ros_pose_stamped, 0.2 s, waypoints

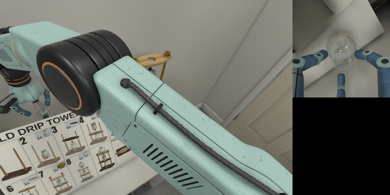R 593 319 170, -1 0 -100, 94 34 -1, 62, tips 0 -39 147, 34 19 146, -34 19 146. Base. Camera 118 194 657, 54 -43 -72, -51 -85 13
pose: {position: {x: 0.5925, y: 0.3190, z: 0.1701}, orientation: {x: -0.573, y: -0.820, z: 0.002, w: 0.003}}
gripper: {position: 0.0618}
thumb: {thumb_x: 0.0000, thumb_y: -0.0389, thumb_z: 0.1467}
index: {index_x: 0.0338, index_y: 0.0192, index_z: 0.1460}
middle: {middle_x: -0.0338, middle_y: 0.0193, middle_z: 0.1464}
base: {forward: 0.0000, left: 0.0000, turn_left: 0.000}

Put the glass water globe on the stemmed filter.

pose: {position: {x: 0.5925, y: 0.3191, z: 0.1571}, orientation: {x: -0.573, y: -0.819, z: 0.001, w: 0.002}}
gripper: {position: 0.0620}
thumb: {thumb_x: 0.0000, thumb_y: -0.0390, thumb_z: 0.1467}
index: {index_x: 0.0341, index_y: 0.0192, index_z: 0.1461}
middle: {middle_x: -0.0336, middle_y: 0.0202, middle_z: 0.1464}
